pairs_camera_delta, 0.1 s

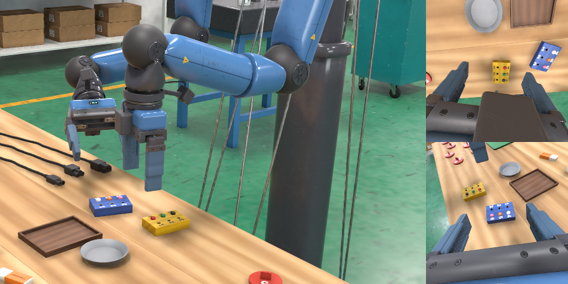R -221 17 1363, 30 75 -58, -92 8 -37, 94. L -125 54 1192, -6 94 33, -46 -32 83, 94. Camera 579, 5 -94 -33

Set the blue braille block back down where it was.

done
